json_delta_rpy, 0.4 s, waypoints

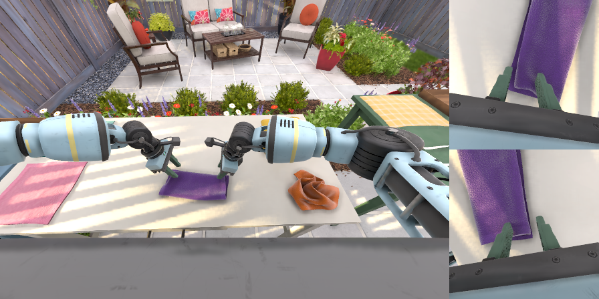R 471 16 837, 2 33 -94, 100 -4 1, 40. L 476 193 837, -2 -32 -95, -100 6 0, 40. Base. Head 0 52. Camera 161 0 1362, 62 0 -78, 0 -100 0

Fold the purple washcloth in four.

{"right": {"position": {"x": 5.0, "y": -1.4, "z": -27.8}}, "left": {"position": {"x": 5.0, "y": 6.6, "z": -28.3}}, "head": {"pan": 0.1, "tilt": 0.0}}
